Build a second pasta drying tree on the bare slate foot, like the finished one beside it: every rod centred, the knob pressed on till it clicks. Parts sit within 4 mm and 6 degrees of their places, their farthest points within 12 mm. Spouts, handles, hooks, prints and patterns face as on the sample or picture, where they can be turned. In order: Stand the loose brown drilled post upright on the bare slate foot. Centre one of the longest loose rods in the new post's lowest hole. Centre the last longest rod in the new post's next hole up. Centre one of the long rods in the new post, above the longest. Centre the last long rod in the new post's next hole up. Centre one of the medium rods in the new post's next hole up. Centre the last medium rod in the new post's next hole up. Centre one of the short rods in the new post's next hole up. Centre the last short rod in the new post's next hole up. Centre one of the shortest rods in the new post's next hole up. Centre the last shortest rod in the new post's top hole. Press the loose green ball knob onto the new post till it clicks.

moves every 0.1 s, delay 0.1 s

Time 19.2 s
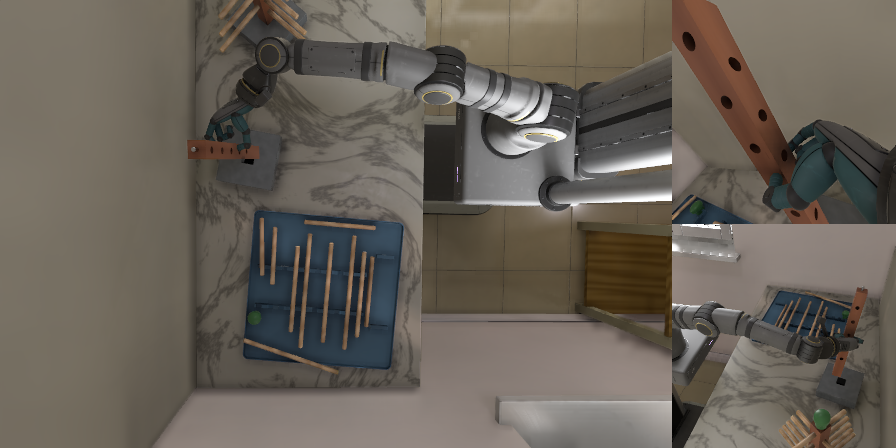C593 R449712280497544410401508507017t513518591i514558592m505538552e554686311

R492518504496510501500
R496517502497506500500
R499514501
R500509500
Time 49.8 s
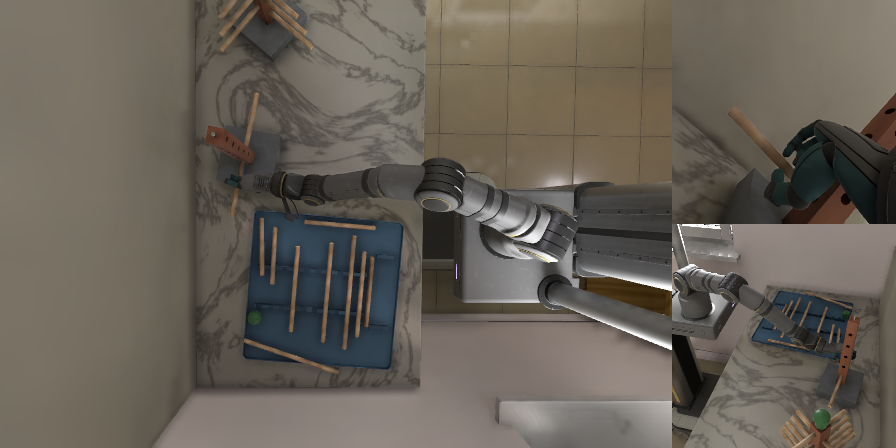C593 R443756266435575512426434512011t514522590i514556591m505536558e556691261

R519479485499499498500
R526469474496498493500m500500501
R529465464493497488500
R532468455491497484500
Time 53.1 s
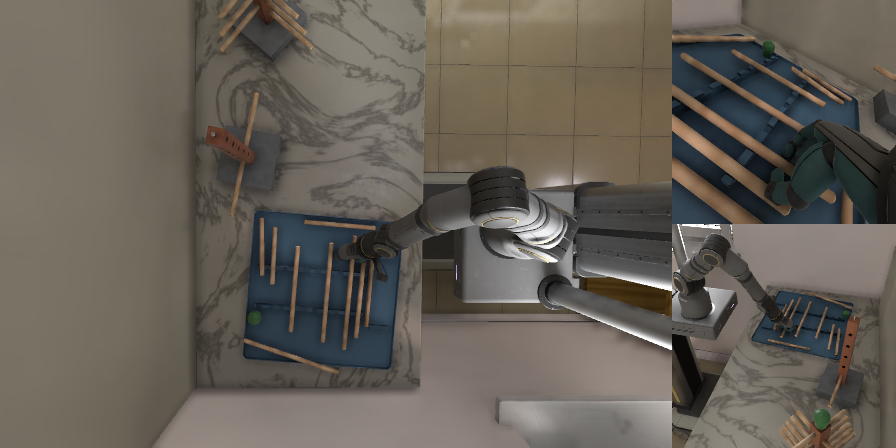C593 R519775214518592465403522508011t514523590i514556591m505536562e571660254

hold
hold
R500500500
Rt500504500i500496500
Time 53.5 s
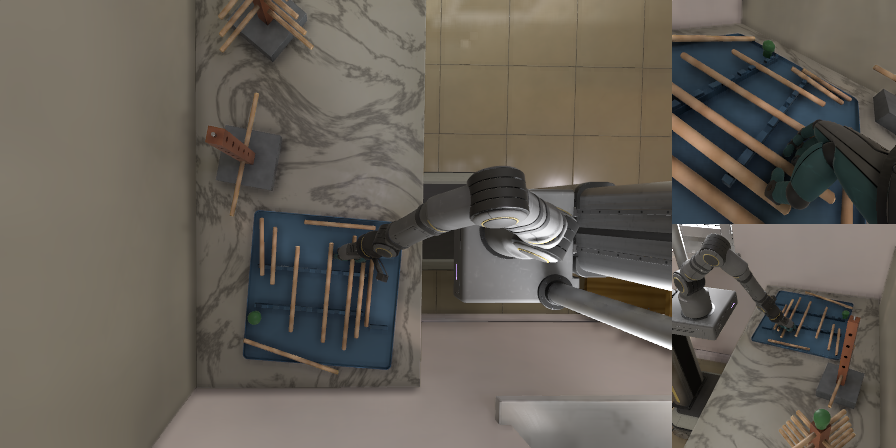C593 R519775214518592465403522508010t514524590i514556591m505536562e571660254

hold
Ri500496501
Rt500498500i500496501
Ri500495500
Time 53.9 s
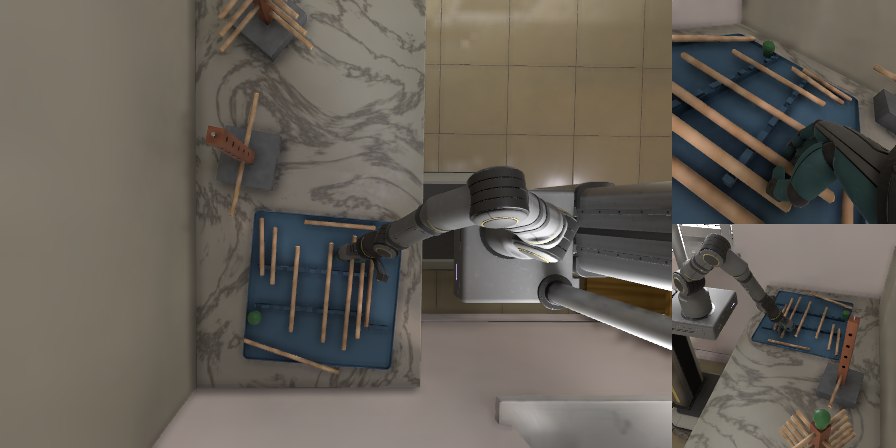C593 R519775213518592465403522508005t514526591i515552591m506536562e571660254

Ri501495500
Ri501494500
Ri501495500
Rt500502500i500498499
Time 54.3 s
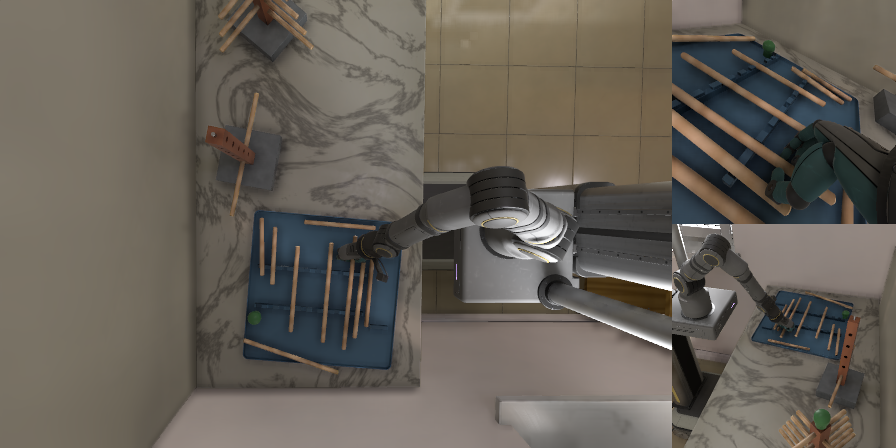C593 R519775213517592465403522508005t514524591i516547592m506536562e571660254

Rt501510496i501493494m500500499
Rt502517492i503487490m500500497
Rt503519489i504485488
R500500501t502518491i503485490m500500497
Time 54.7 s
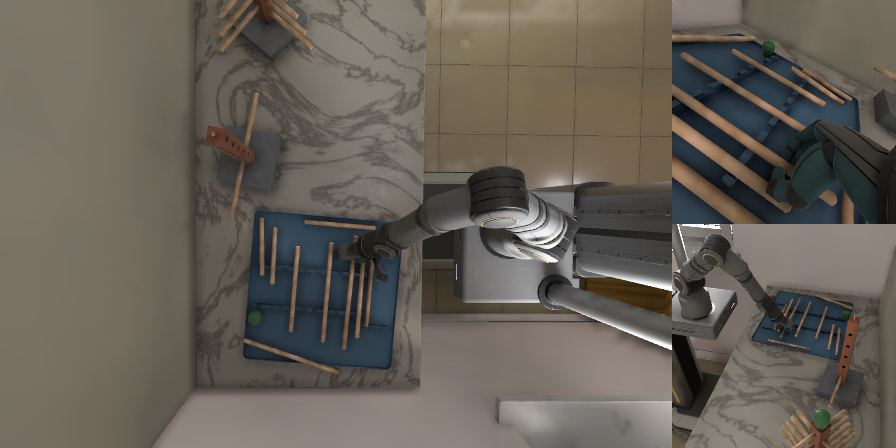C593 R519775213518592465403522508002t514526590i516545591m506536561e571660254

Rt503519490i504484489m500500497
R500496501
R500485500500501500500m500500497
R499474501500503501500
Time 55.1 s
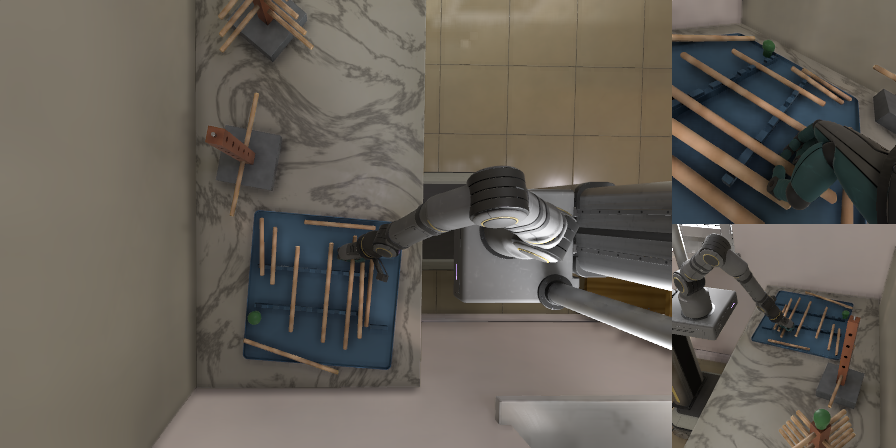C593 R519775214518592465403522508001t515527590i516545591m506537557e571660254

R497468504500509502500
R494469508500515503500t502518490m500500498
R490472513501520504500
R488475516501523505500e520483476
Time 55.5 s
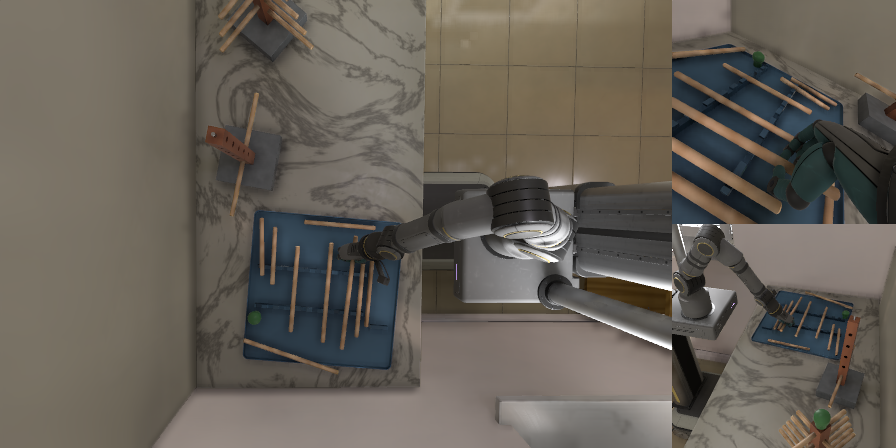C593 R518765215512592464403520517001t514527590i516545591m506537555e578652249

R486477520502524506500m500501499e518487477
R487479523502524505500
R488482525503523505500
R490483527503523505500
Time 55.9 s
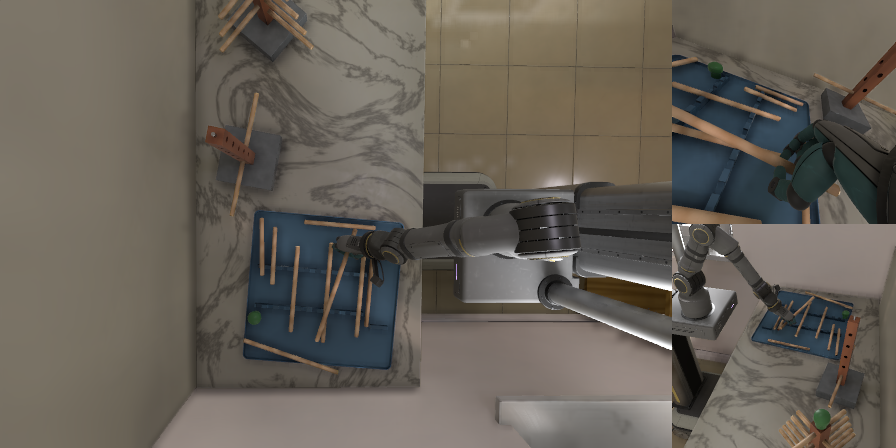C593 R514757221497593465411513543001t513527590i516545591m506537553e584647240

R493486529503523504500
R495487530504524504500
R498489531504524504500
R500490531504524504500
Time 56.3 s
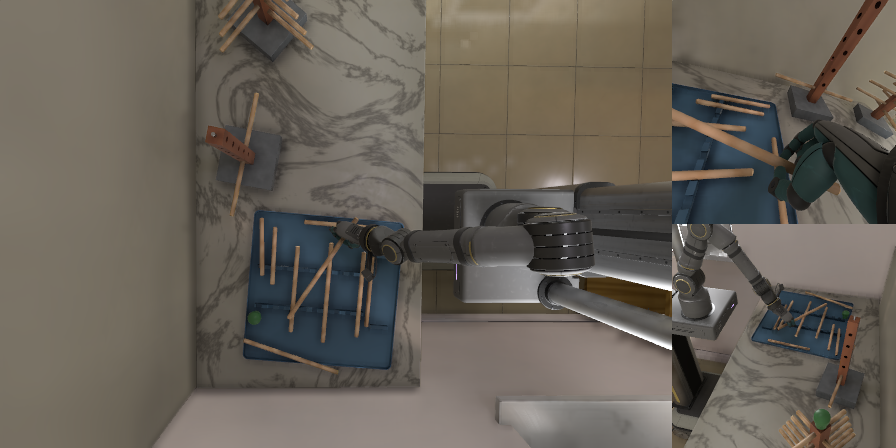C593 R510752231483594471426507567001t513527590i516545591m506538553e588645236

R503492532504524503500
R505494531505523503500
R508496531505523502500
R510497531505523502500
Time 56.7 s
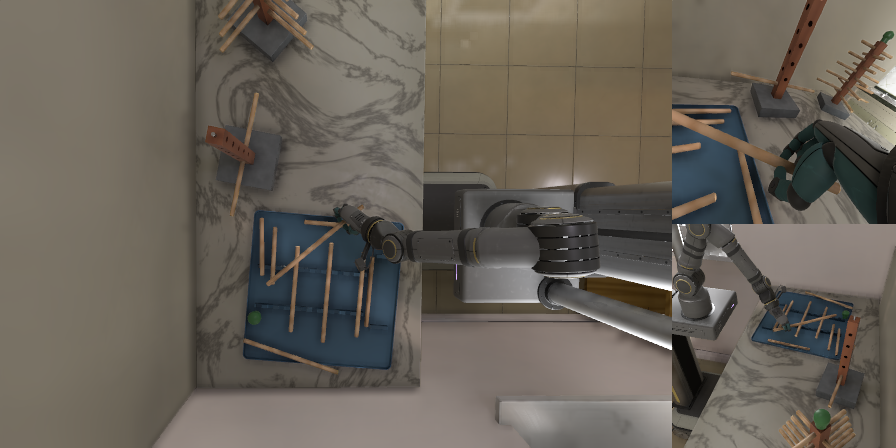C593 R511749242472594482448500585001t513527590i516545591m506538553e589645235

R513498531505524502500
R514500530506524502500
R515501529506524501500
R516502528506523501500
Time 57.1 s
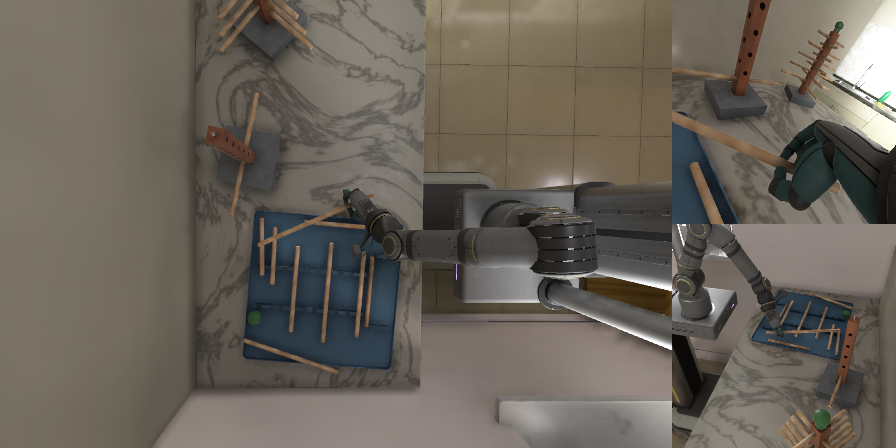C593 R515748253466594497474494596001t513527590i516545591m506538553e588645235

R516503527505523501500
R515504526505522500500t505518489i504484489
R511505524505520500500
R505504521504517499500
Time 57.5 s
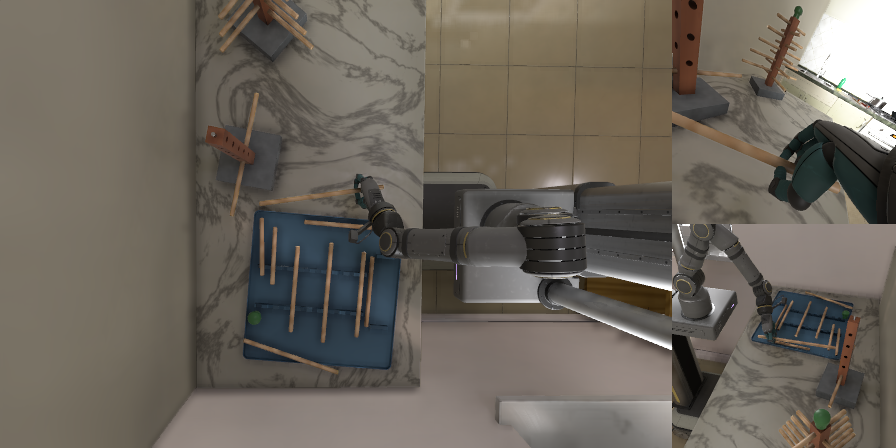C593 R520749263467594512501487599001t513527590i516545591m506538553e585647235

R496503516503513499500
R490502510502509500500
R488501506502505500500
R489500503
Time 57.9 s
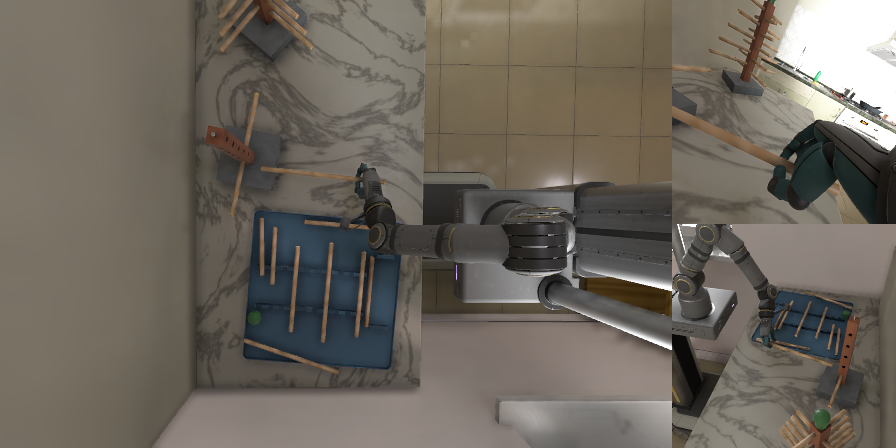C593 R521750269471593522518483597001t514528590i516545591m506538553e580650235

hold
hold
hold
hold
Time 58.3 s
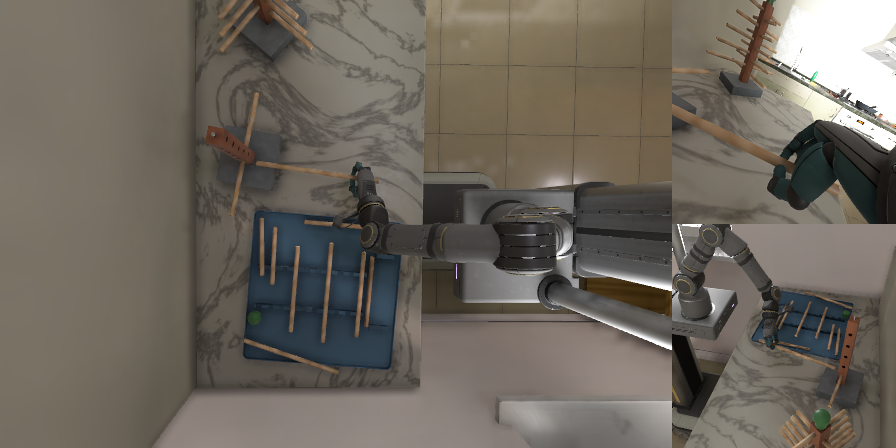C593 R518750270471593523520482596001t514528590i516545591m506538553e577651235

hold
hold
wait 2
R499500500500501502500
R498500501500502504500
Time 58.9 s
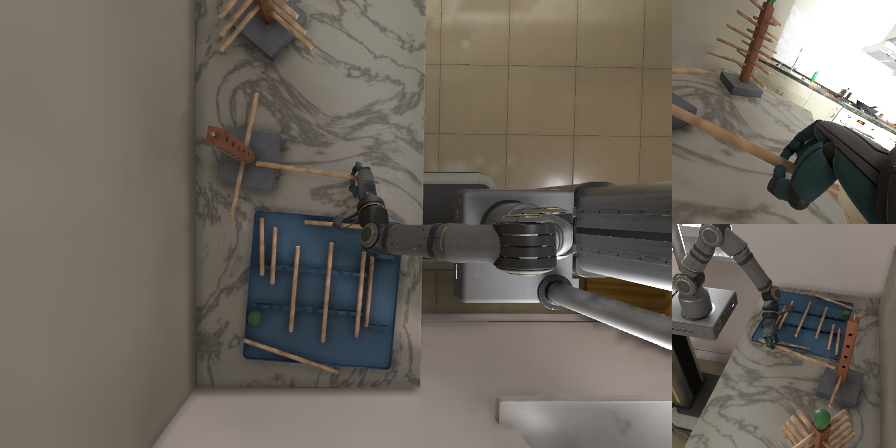C593 R518750270471593523520482596001t514528590i516545592m506538553e577651235

R497500501501503506500
R496500502501503507500
R496499502501503507500
R496499502501502506500
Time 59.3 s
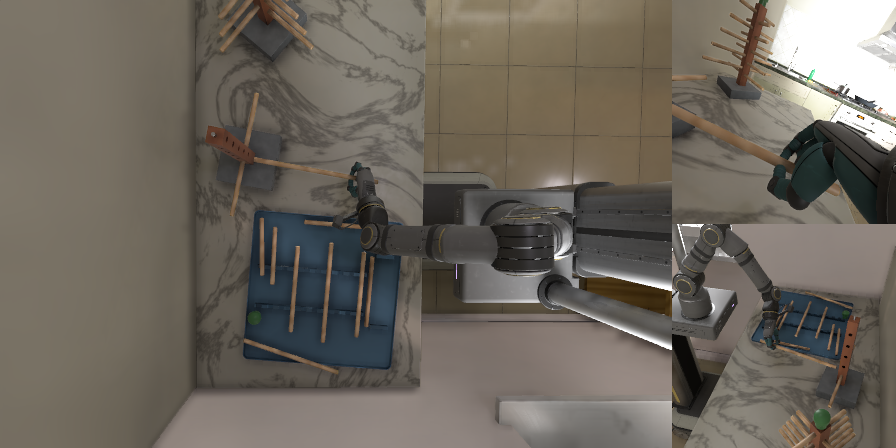C593 R517750270465590525524483595001t514528590i516545592m506538553e577652235

R496499502
R496500501501501502500
R496500501
R496500501
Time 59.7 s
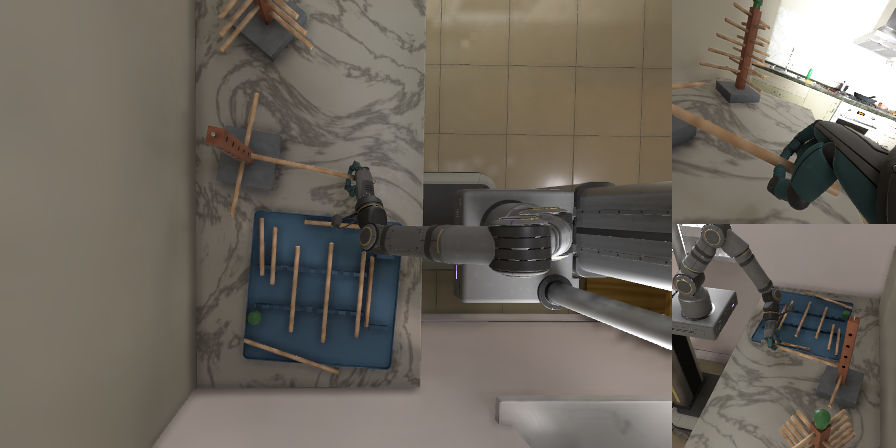C593 R515750271462588527527483595001t515528590i516545592m506538553e576652235

R496500502
R495500502
R495499502
R495499501
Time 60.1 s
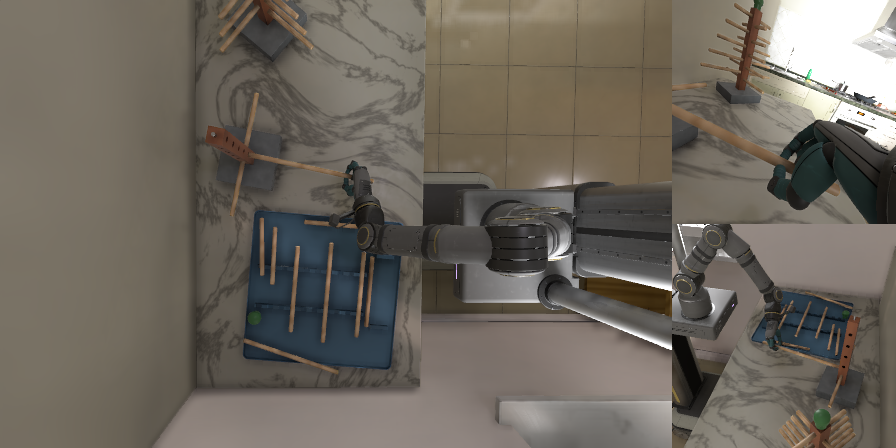C593 R514750271462588527527482595001t515528590i516545592m506538553e575653235

hold
R498500501
hold
hold
R485500503
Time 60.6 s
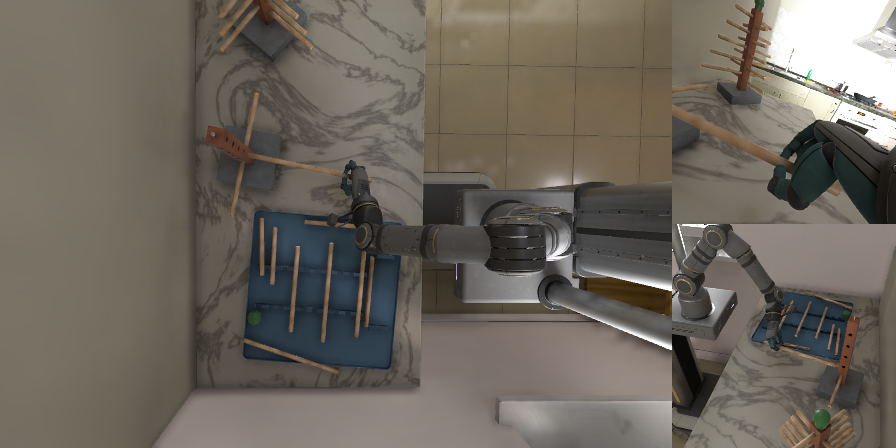C593 R513750271462588527527482595001t514528590i516545592m506538553e575653235

R470500506
R454500509
R444501512
R439501513
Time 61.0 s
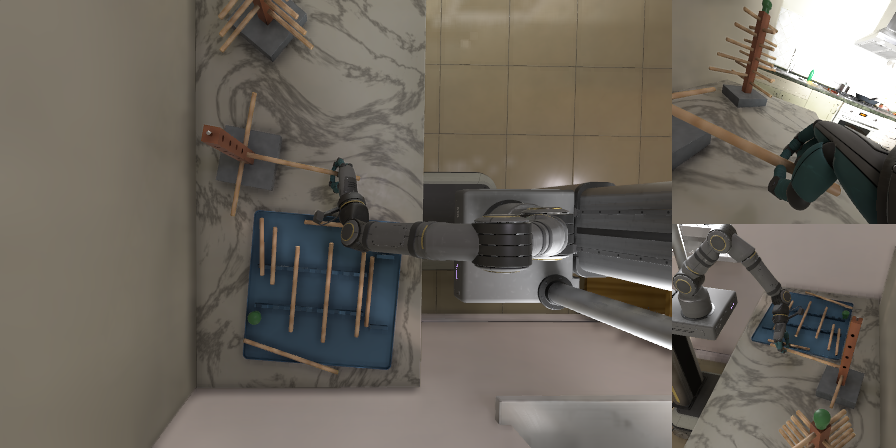C593 R503750273462588527527482595001t514528589i516545592m506538553e571657235

R437501513
R441500512500499501500
R447500510
R458500509
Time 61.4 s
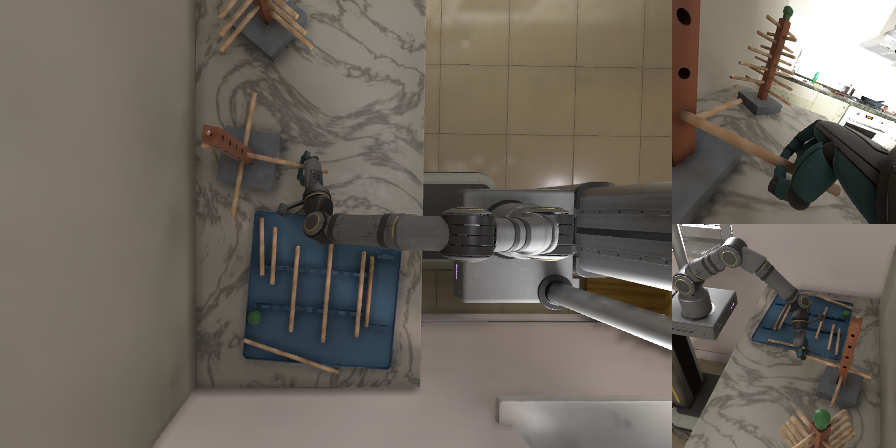C593 R483750278462588527527482595001t514528589i516545592m506538553e561668238

R467500507
R477500505
R484500503
R490500502
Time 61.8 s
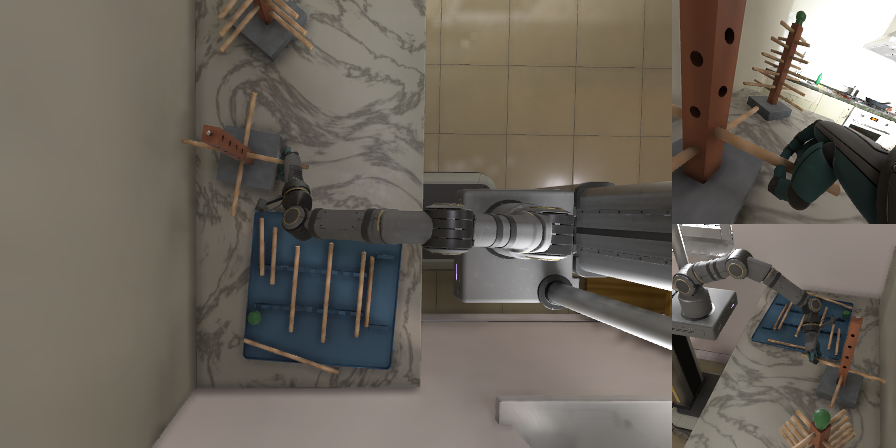C593 R473750280462588527527482595001t514528589i516545592m506538553e556678240

hold
hold
R499500500t503517491i504483488
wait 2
R498500500
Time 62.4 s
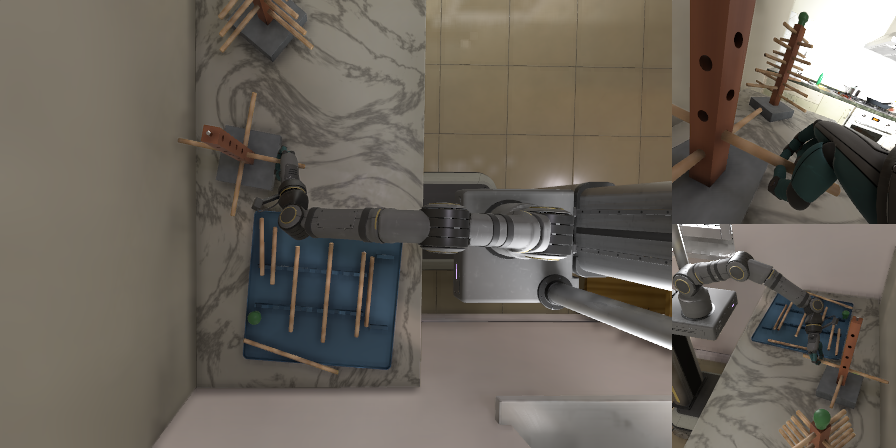C593 R471750280461588527527482595001t514528590i516545592m506538553e555680240

R497500500
hold
hold
hold
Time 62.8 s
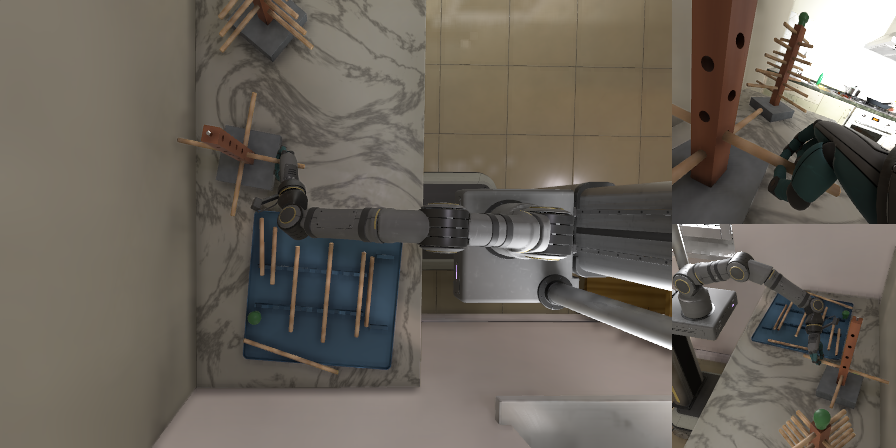C593 R471750280461588527527482595001t514528590i516545592m506538553e555681240

R500500500
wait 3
Rt503515492i503485490
Rt501507497i501493496
Rt500499500i500499500
Rt500499500i500501500
Rt500498500i500501500
Rt500498499i500502499
Rt500495500i500504499
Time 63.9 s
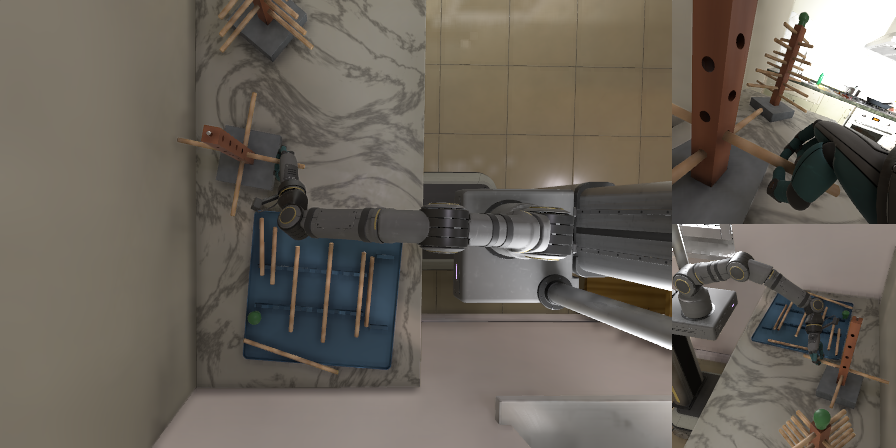C593 R471750280461588527526483595005t514525590i515548592m506538553e555681240

R500500501t500494500i499509499m500499504
Rt501497501m500500505
Rt501501500i499504500m500500505
R500499500t501503500m500500505
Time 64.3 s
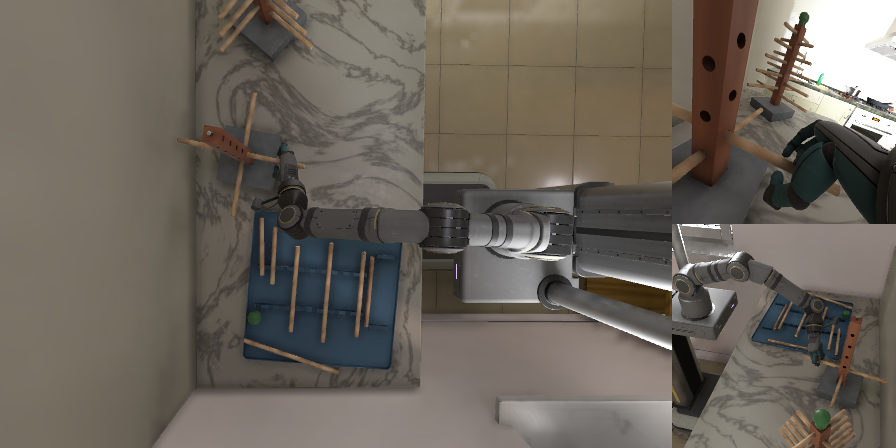C593 R470750280461588527526483595014t514520590i515556591m506537557e555681240

R503489496500499500500m499499505
R507476491500497499500m499499505
R511469484500491498500m500500503
R515469479500485496500m500500501
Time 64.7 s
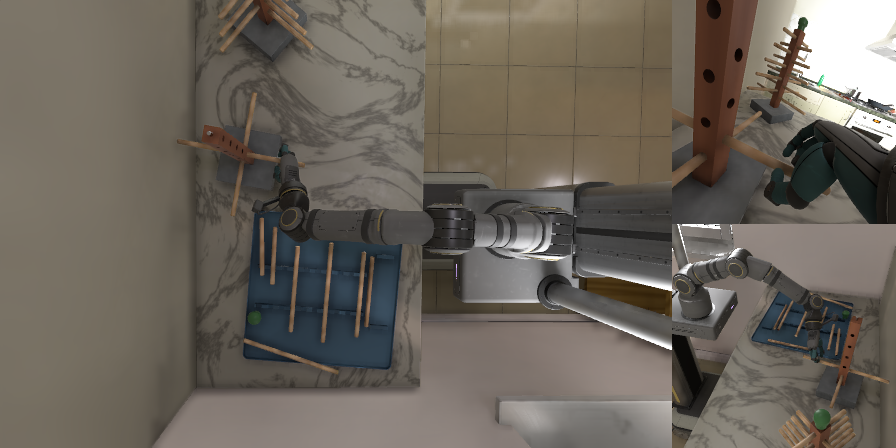C593 R472746278461588526524482595010t515523590i514556591m505536562e556677240

R517476474500480495500
R518482470500478495500
R518487468500478494500
R518491466501478494500
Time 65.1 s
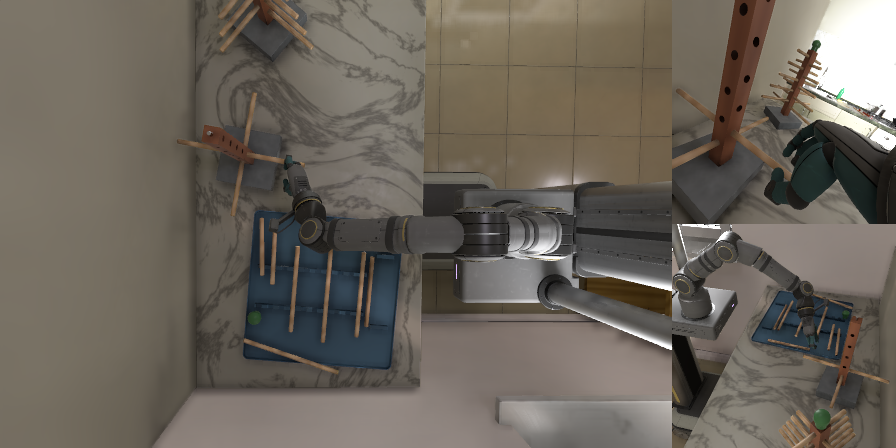C593 R477738269461590517500481598010t515523590i514556591m505536563e565663239

R517493465501477494500
R516495464501477495500
R515497464502477495500
R514498464502478495500
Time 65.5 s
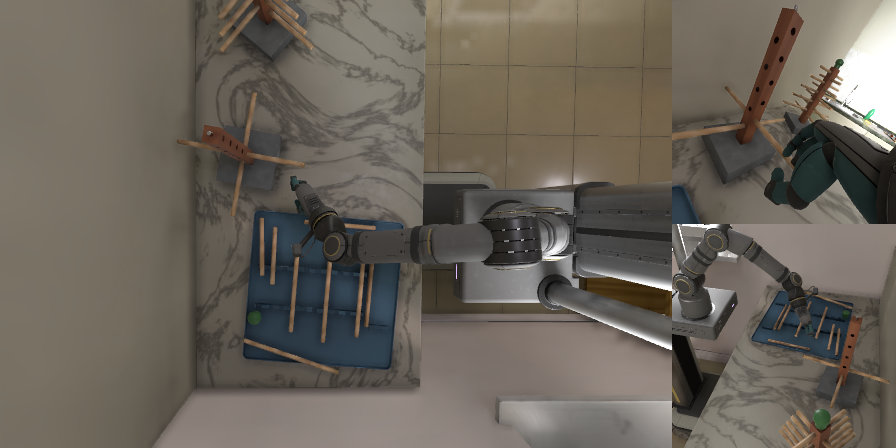C593 R483735256463593508473481594010t515523590i514556591m505536563e573654237

R514499463502478495500
R513500463503477495500
R512501463503477495500
R511502462503477496500
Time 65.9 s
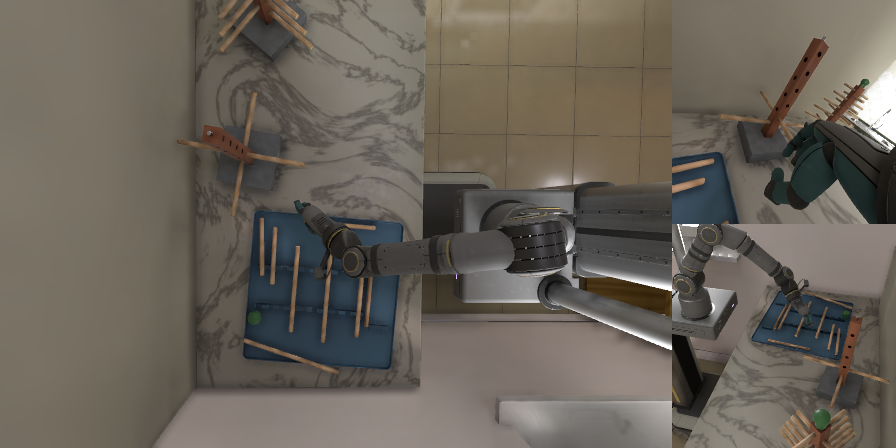C593 R488735243467594502447480582010t515523590i514556591m505536563e580650235

R510502462503477496500
R509503462504477496500
R508504462504477497500
R508504461504478497500
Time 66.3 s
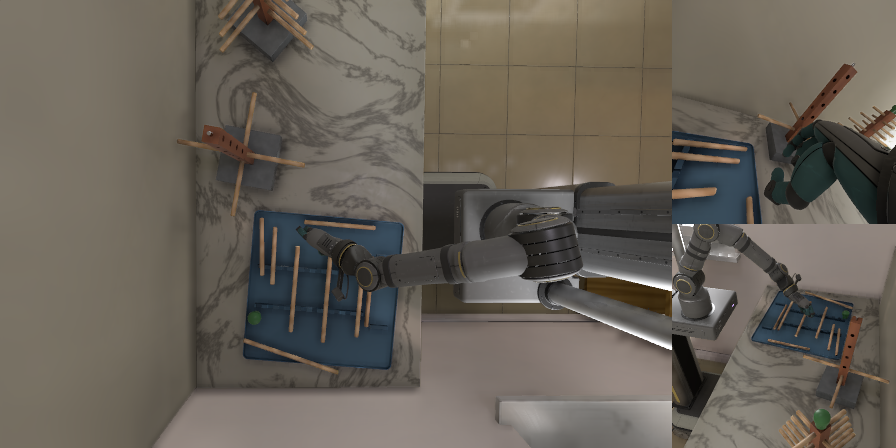C593 R492736229472596498426480564010t515523590i514556591m505536563e584647234

R507504461504478497500
R507505461505477497500
R506506461505477498500
R505506461505477499500
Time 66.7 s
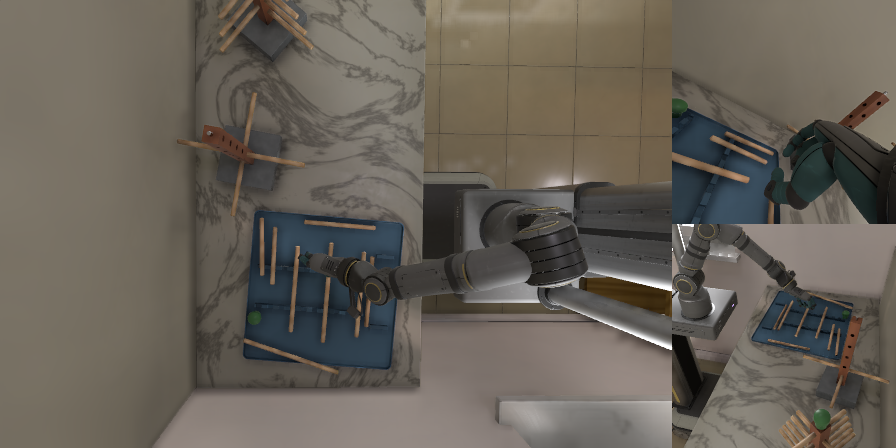C593 R494738215476597496411480540010t515523590i514556591m505536563e585647232

R504506461505477499500
R503506461505477499500
R502507461505477499500
R501508461505477500500
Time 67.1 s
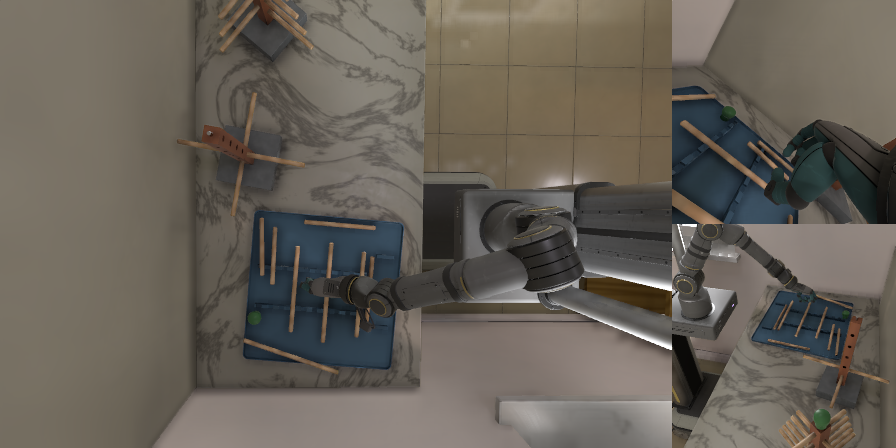C593 R496740201479598496403479513010t515523590i514556591m505536563e584648230

R501508461505478500500
R500509461505478501500
R499508461505477501500
R498509461505477501500
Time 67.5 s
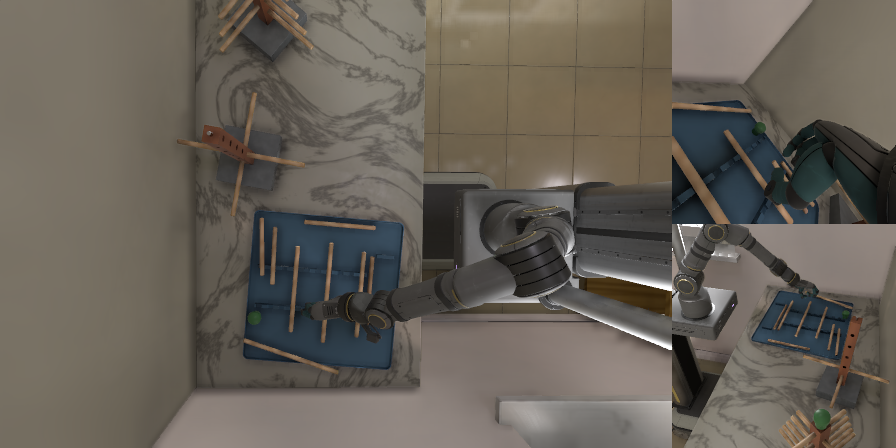C593 R496743188479598497403479485010t515523590i514556591m505536563e580650228

R498510462504477502500
R497511462504477502500
R496511463504477502500
R495511462504477503500
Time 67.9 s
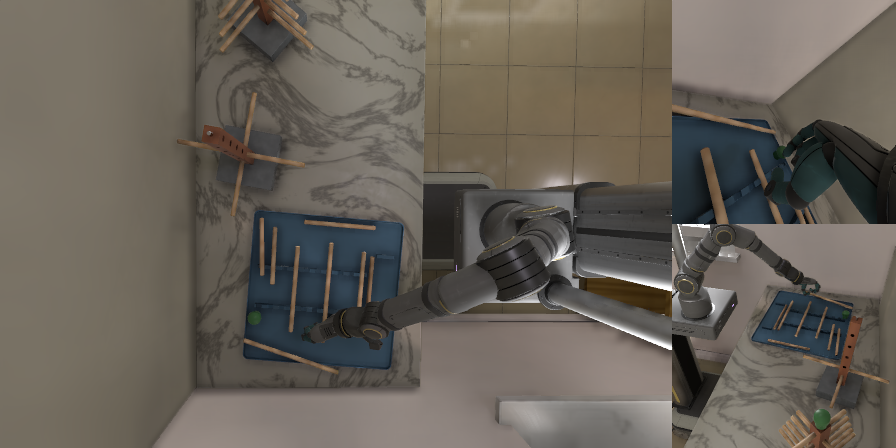C593 R495747174478598497412479458010t515523590i514556591m505536563e575654225

R494512463504477503500
R493514464504478504500
R493515465504478504500
R492517466503477504500
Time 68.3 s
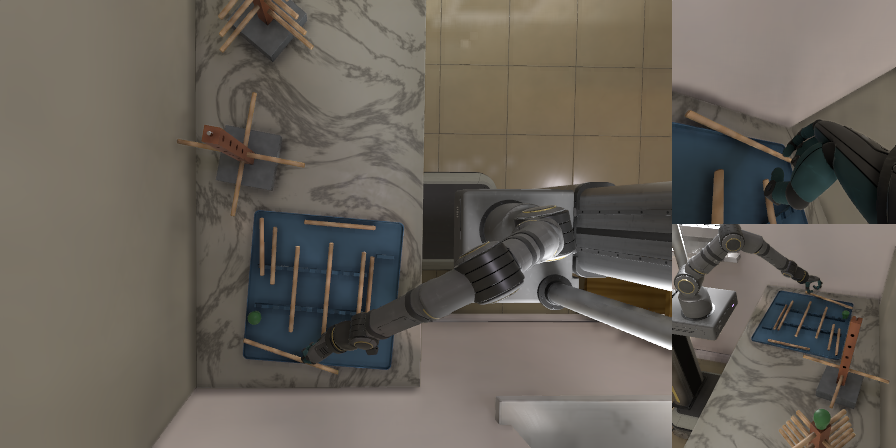C593 R493752161476597496428479434010t515523590i514556591m505536563e568661223

R492519467503477504500
R491521470502478504500
R492521474502480504500
R493520480501482504500
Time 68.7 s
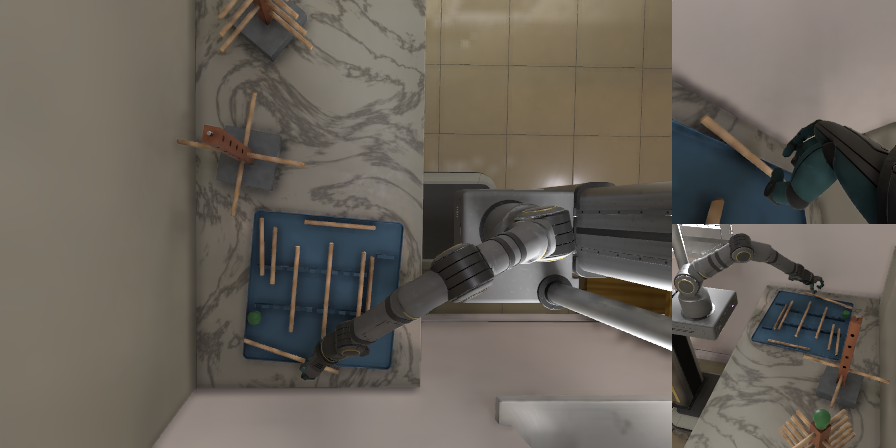C593 R490759149473596493449479417010t515523590i514556591m505536563e561672221

R495517486501486503500
R496514492501490502500
R498510496500493502500
R499507498500495501500
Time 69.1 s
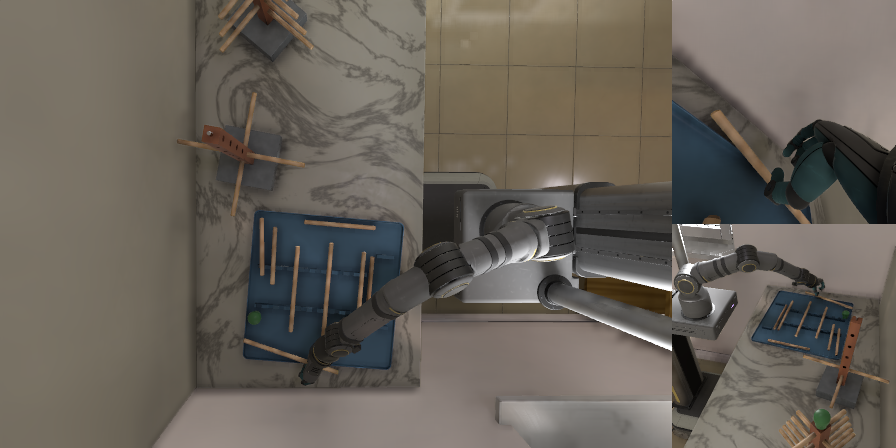C593 R488765144471595490464480409010t515523590i514556591m505536563e556683221

R499504499
hold
hold
hold
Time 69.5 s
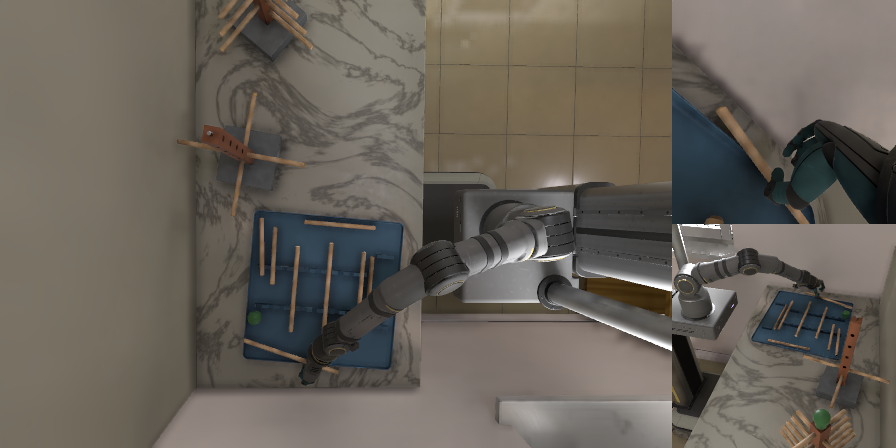C593 R487766143471595489467479408010t515523590i514556591m505536563e555686221

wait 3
R501499502
hold
hold
R500499501
hold
hold
R498508499
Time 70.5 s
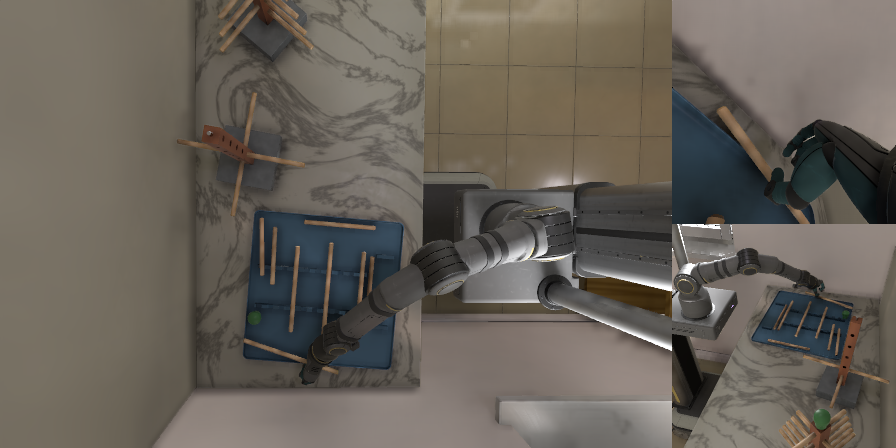C593 R488766144471595489467479408010t515523590i514556591m505536563e555686221

R497516497
R496521496
R497519496
R499512498
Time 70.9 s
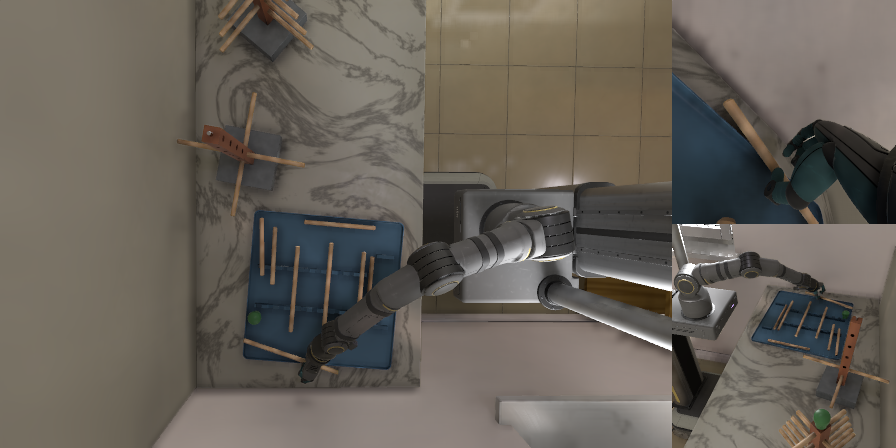C593 R487772142471595489467479408010t515523590i514556591m505536563e554690220

hold
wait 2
Rt500502500i500498500
Rt500504500i501495500
hold
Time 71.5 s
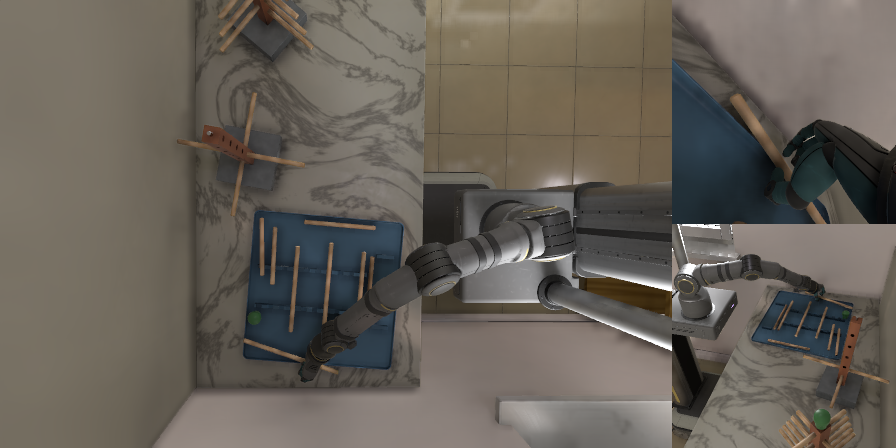C593 R486774142471595489467479408010t515523590i514555591m505536563e553693219

Rt500503500i501495500
Rt500502500i500495500
Rt500502500i500495500
Rt500500501i500499500
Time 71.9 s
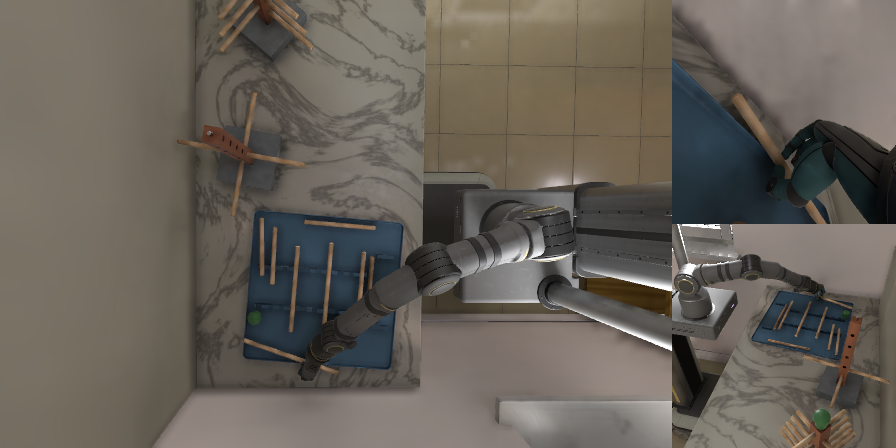C593 R486774142471595489467479408003t515527590i515550592m505536563e553693219

Rt500504498i501495497m500501498
Rt501511493i502488492m500500497
Rt502517489i503484488
R500498501t502516490i503484489m500500497
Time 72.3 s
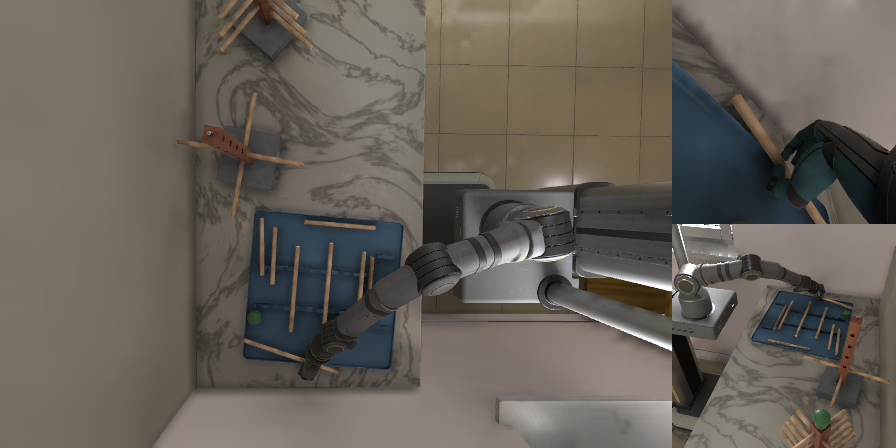C593 R486774142471595489467479408002t515528590i516548591m505536562e553693219

R500488500t503518490i502482488
R500476501499501500500m500500497
R499462503498506501500
R495453508496511501500m500500497
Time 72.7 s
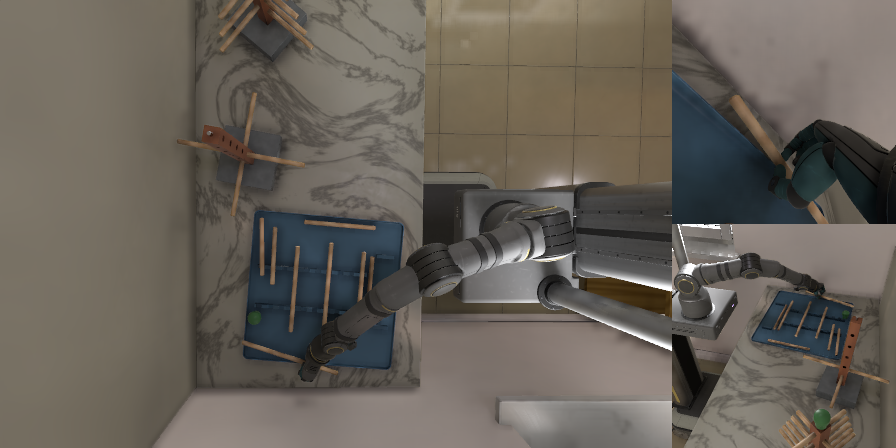C593 R486771142471595489467479408001t514528591i515547592m505536558e554690220

R488449517495517502500
R481450526494520503500
R475455533494521504500m500500498
R471460538494522504500
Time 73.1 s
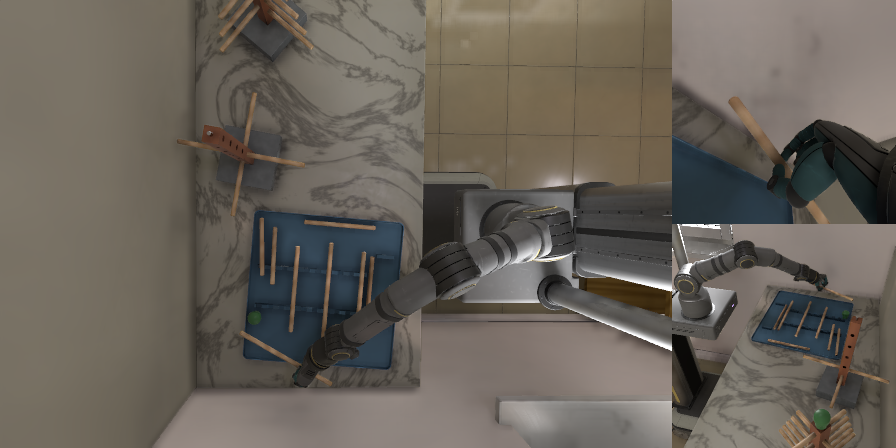C593 R483754146467594489452474416001t515528591i515547592m505536555e558677221

R468466541494522505500
R467470544494522505500m500501499e506486509
R465475546495522506500e503492509
R465480548496522506500
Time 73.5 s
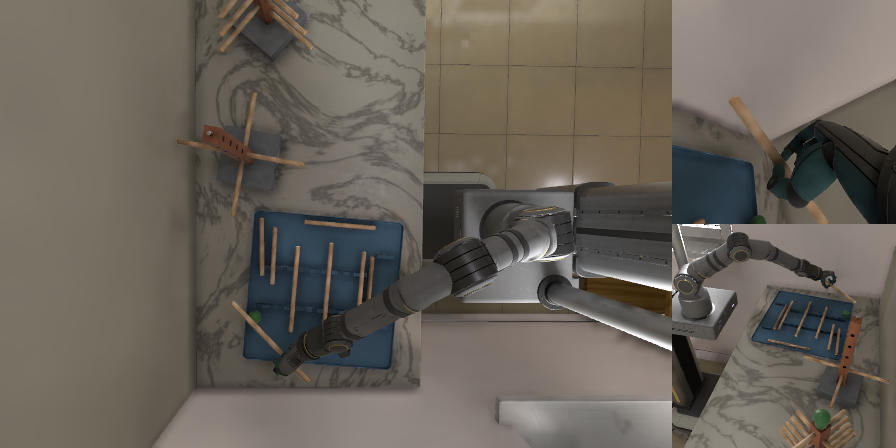C593 R472742160459591492434465434001t515528591i515547592m505537553e562669224

R464485549496522506500
R464490550496522506500
R465494551496522507500
R466498551497522507500
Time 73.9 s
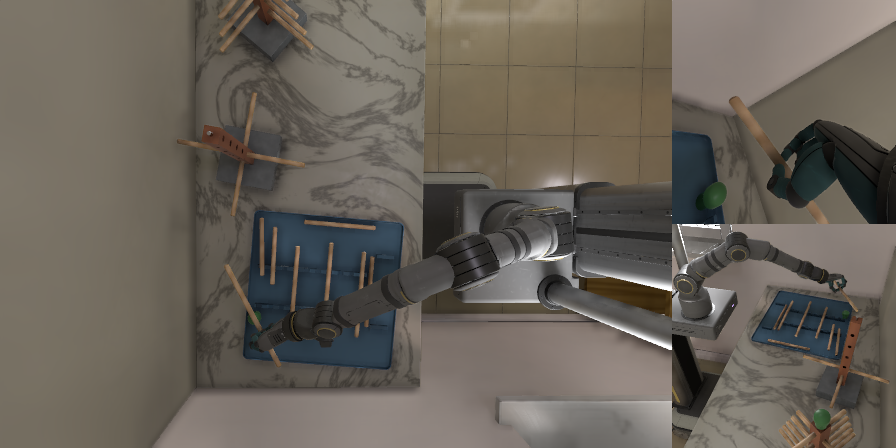C593 R460736177452588499422457455002t515528591i515547592m505537553e561669227

R466501551498522507500
R467504552498522507500
R469507553498522508500e487524503
R472509554499522508500e485528504
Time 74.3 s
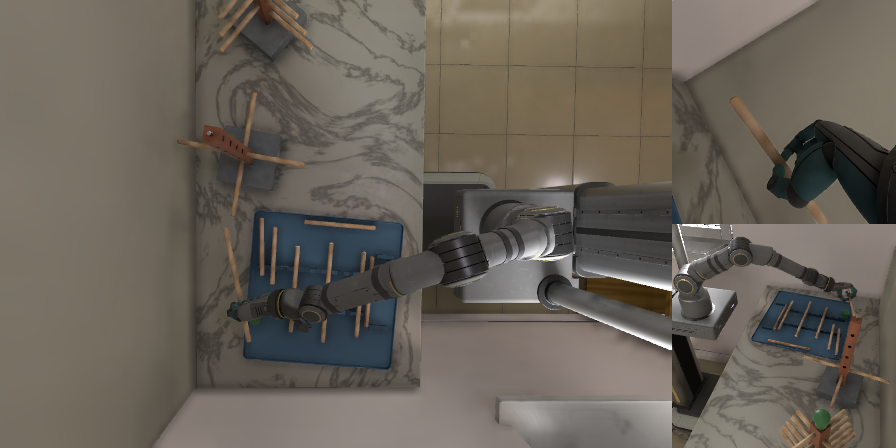C593 R448736195446584510417449478002t515528591i515547592m505537553e558674227

R475512554500522508500
R479513553500522508500
R485511550500519507500
R491509545500516506500
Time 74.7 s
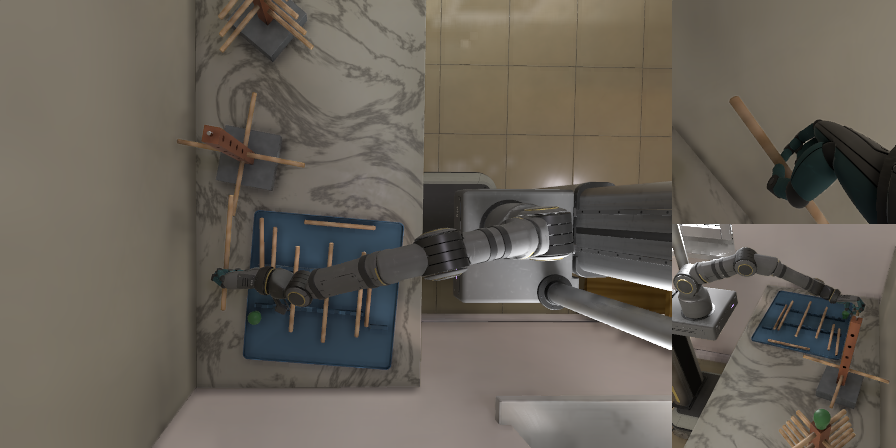C593 R439739212443579522418442498002t515528591i515547592m505537553e554684228

R497505536501512504500
R500503528501509503500
R502500520
R502500514
